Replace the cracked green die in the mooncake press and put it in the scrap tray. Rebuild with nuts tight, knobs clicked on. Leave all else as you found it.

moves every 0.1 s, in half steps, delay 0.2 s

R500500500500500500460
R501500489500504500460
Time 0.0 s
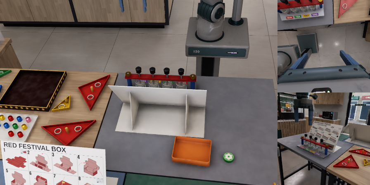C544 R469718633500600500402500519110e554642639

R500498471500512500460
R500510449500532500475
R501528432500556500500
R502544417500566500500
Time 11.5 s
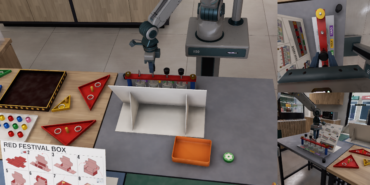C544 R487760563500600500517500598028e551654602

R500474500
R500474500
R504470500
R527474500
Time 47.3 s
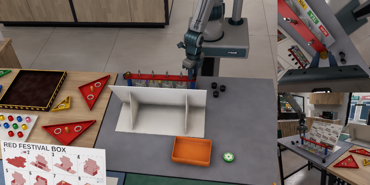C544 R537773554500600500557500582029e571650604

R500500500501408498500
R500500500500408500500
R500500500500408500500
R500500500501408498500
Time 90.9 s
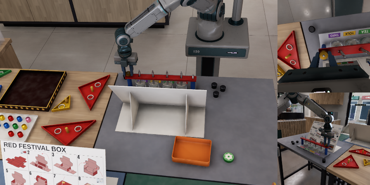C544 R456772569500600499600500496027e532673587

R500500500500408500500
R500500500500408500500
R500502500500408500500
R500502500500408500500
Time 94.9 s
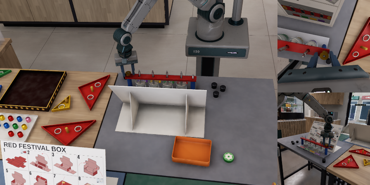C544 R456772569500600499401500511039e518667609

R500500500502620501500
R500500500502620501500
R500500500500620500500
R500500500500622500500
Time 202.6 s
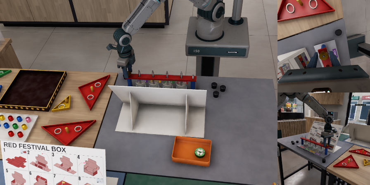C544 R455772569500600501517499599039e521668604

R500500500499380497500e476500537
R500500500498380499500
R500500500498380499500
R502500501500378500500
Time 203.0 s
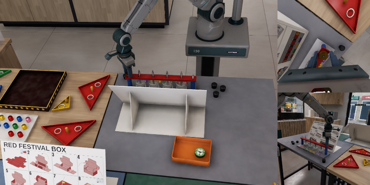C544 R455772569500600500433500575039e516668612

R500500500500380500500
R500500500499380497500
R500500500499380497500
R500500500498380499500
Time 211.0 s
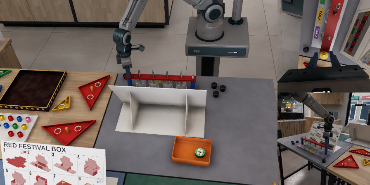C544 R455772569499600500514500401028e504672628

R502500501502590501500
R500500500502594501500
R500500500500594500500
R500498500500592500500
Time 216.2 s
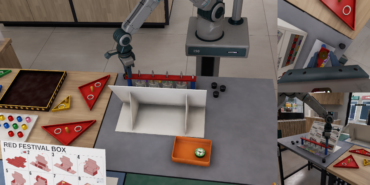C544 R455772569500600501442499581039e518667608

R500500500500380500500
R500500500501380498500
R500500500501380498500
R501500498498380499500
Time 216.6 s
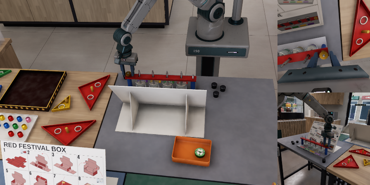C544 R455772569499600500400499505039e514667614

R500500500498380499500
R499500502500380500500
R500500500500380500500
R503500499498380499500
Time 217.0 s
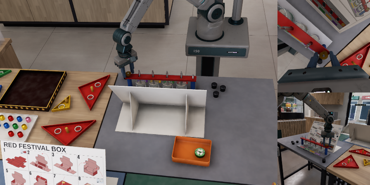C544 R455772569500600500433500425039e509669621

R502500501498388499500
R500500500500428500500
R500500500500474500500
hold
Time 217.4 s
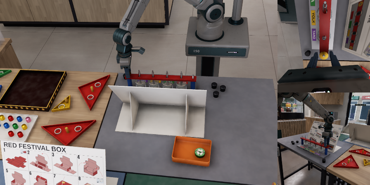C544 R455772569500600500510500401039e505671626

hold
hold
R500500500500506500461
R500500500500538500500
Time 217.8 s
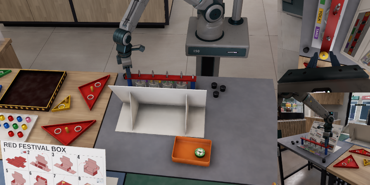C544 R455772569500600500515500401039e505671626

R500500500500574500500
R500500500502590501500
R500500500502592501500
R500500500500592500500
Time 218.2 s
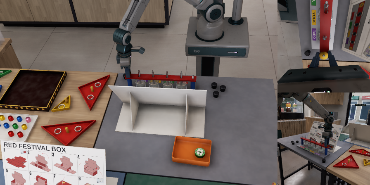C544 R455772569500600500479500402028e508670623

R500500500500592500500
R500500500500592500500
R500500500500592500500
R500500500502592501500
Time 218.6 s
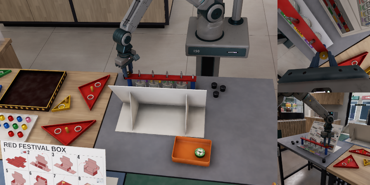C544 R455772569500600500422500438028e512668618

R500500500502592501500
R500498500500594500500
R500498500500594500500
R500498500500592500500
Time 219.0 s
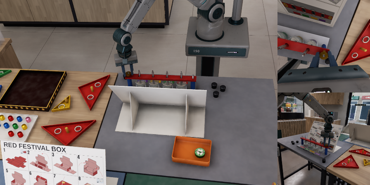C544 R455772569500600500400500502028e515667613

R500498500500592500500
R500498500500592500500
R500498500502592501500
R500498500502592501500
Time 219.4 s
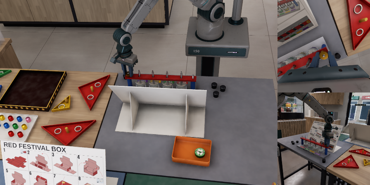C544 R455772569500600499424500565028e519667608

R500498500501592503500
R500498500501592503500
R500498500500592500500
R500498500500592500500
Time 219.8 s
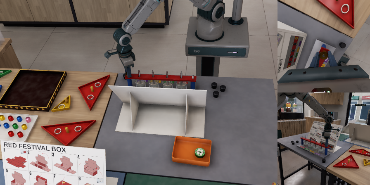C544 R455772569499600500483500599028e523668602

R500498500500592500500
R500498500501594503500
R500498500501594503500
R500496500499592502500
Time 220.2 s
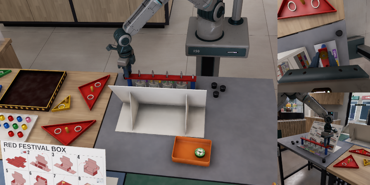C544 R455772569500600500549500587028e526669597

R500496500500592500500
R500496500500592500500
R500496500500592500500
R500496500499592502500
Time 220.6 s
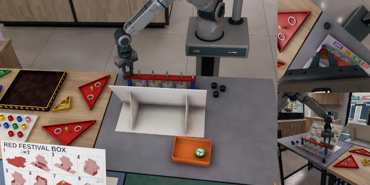C544 R456772569500600501594500535027e529671591

R500496500499592502500
R500496500499590502500
R500496500499562502500
hold
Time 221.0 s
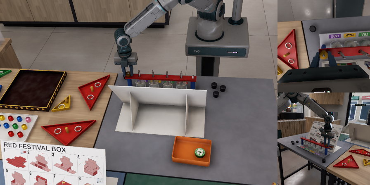C544 R456772569501600501595500468027e532675586

hold
hold
R500498500502450501512
R499498502500402500500
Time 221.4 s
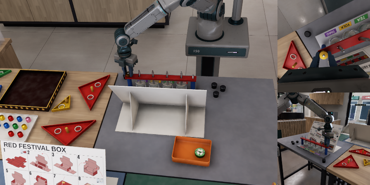C544 R456772569501600500587500451027e533675585

R499500502500382500500
R499502502500380500500
R500502500498378499500
R500502500499380497500
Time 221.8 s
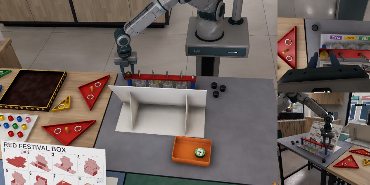C544 R455772569500600501599500517039e529671591

R500500500500380500500
R501500498500380500500
R500500500501380498500
R499500502501380498500
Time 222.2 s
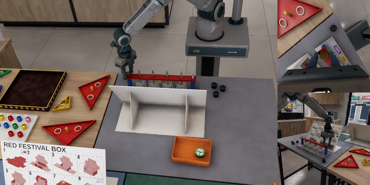C544 R455772569499600500548500588039e525669598

R500500500501380498500
R502500501500380500500
R500500500498380499500
R500500500501380498500
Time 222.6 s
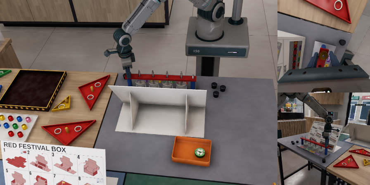C544 R455772569499600501461499592039e520668605

R500500500501380498500
R501500498500380500500
R500500500500380500500
R500500500500380500500
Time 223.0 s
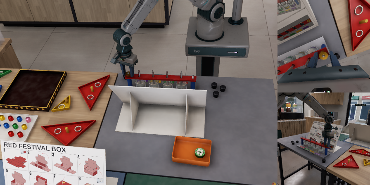C544 R455772569500600500404499527039e516667611

R500500500499380497500
R502500501499380497500
R502500501500380500500
R500500500500380500500
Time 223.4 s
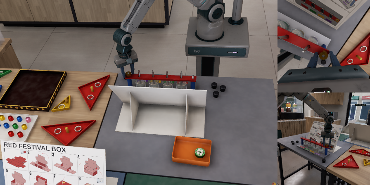C544 R455772569500600500418500442039e511668618

R500500500500380500500
R500500500498388499500
R500500500498430499500
R500500500500474500500
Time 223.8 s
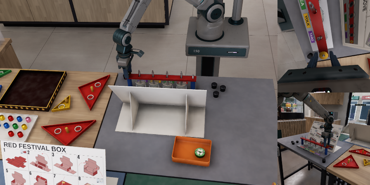C544 R455772569499600501494501400039e507670624

hold
hold
R499500502500508500461
R499500502500538500500
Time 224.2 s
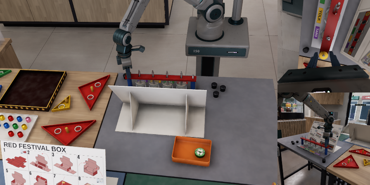C544 R455772569499600501515501401039e506671625

R500500500500572500500
R500500500500590500500
R500500500500594500500
R500500500500594500500
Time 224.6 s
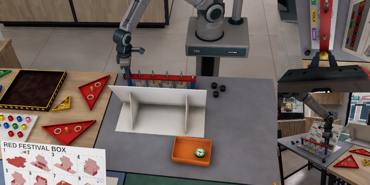C544 R455772569500600500479500402028e508669622

R500500500502592501500
R500500500502592501500
R500500500502592501500
R500500500500592500500
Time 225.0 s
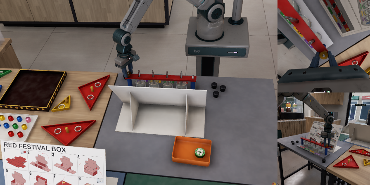C544 R455772569500600500421500438028e512668616

R498498499499592502500
R498498499499592502500
R498498499502594501500
R498498499502594501500
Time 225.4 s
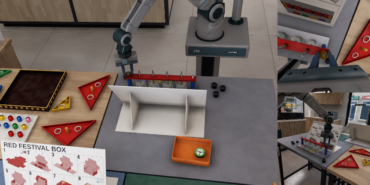C544 R455772569500600500400500502028e516667612

R498498499499592502500
R498498499499592502500
R498498499500592500500
R498498499500580500500
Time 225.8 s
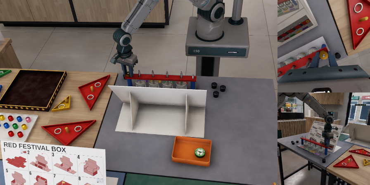C544 R456773569500600500424500566028e519667606

R498498499500546500500
R498498499499516502500
hold
hold
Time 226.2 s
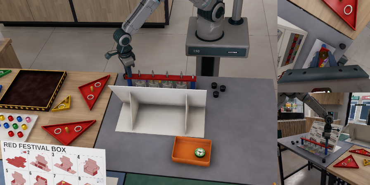C544 R456773569500600500462500593028e521668603

R498498499500522500500
R498498499500546500500
R498498499502556501500
R497498501502558501500
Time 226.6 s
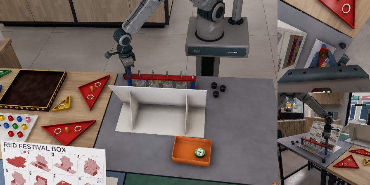C544 R456773569500600500474500596028e522668602

R497498501500558500500
R497498501499556502500
R497498501499556502500
R497498501499558502500
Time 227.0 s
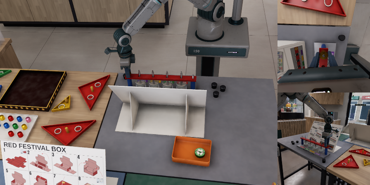C544 R456773569500600500516500599028e524669599

R497498501500558500500
R497496501500556500500
R500500500500492500500
R500500500500470500500
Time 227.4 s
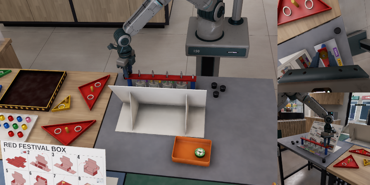C544 R456773569500600500555500583028e526670596

hold
hold
hold
R500500500500510500500
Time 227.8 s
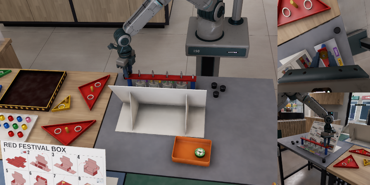C544 R456773569500600500549500587027e525669597

R500500500500518500500
R500500500500516500500
hold
hold
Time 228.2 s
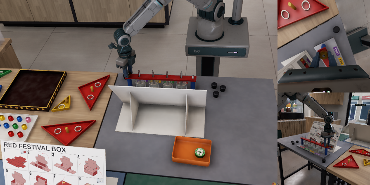C544 R456773569500600499555500584027e526670596

R500500500500504500519
hold
R500500500500502500500
hold
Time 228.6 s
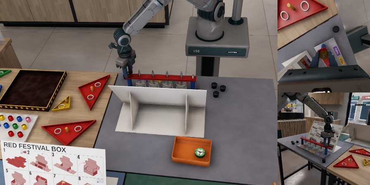C544 R456773569500600499556500583046e526670596

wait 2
R502476501500494500500
R508450497500488500500
R531434486500478500500
R559438475500468500500
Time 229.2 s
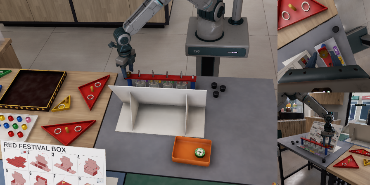C544 R456768569500600499552500585046e528667598

R579452465500456500500
R589468463503446499500
R594482461503438499500
R597490460500432500500
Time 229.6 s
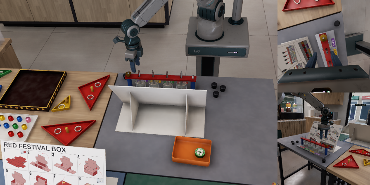C544 R472757562500600500523500597046e538659602

R597496460498436499500
R597500460501442498500
R595506459501448498500
R595510459500448500500
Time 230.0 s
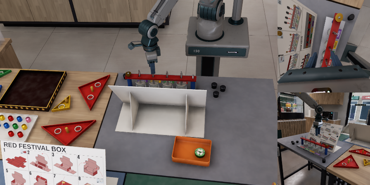C544 R492756553500600500476500597046e547653605

R594516461500442500500
R594524461501436498500
R590536461499434497500
R585548465498434499500
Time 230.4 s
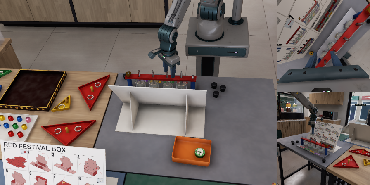C544 R513760545500600500438499578046e553652604

R575560469500442500500
R563574475500452500500
R547586480500456500500
R532590489500456500500
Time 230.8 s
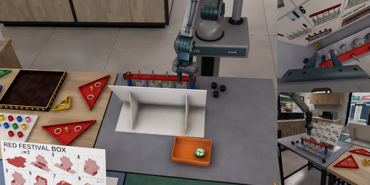C544 R529772538500600500410500544046e554656597

R519576493499464497500
R507556499498474499500
R502528501
R502510501500496500500
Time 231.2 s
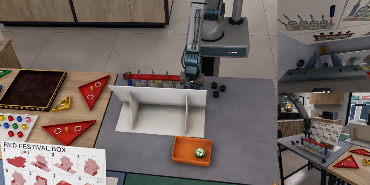C544 R534789536500600500402500519046e551663589

hold
hold
hold
hold
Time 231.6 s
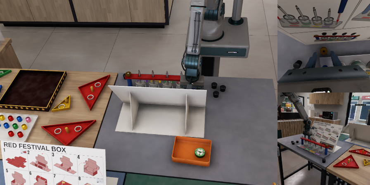C544 R534790536500600500401500517046e551664588

R498518499
R498536499
R500538500
R500530500
R499516502
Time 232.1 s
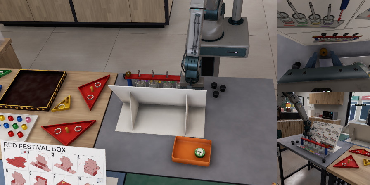C544 R534795536500600500401500517046e550667585

hold
hold
hold
R500500500500500500460
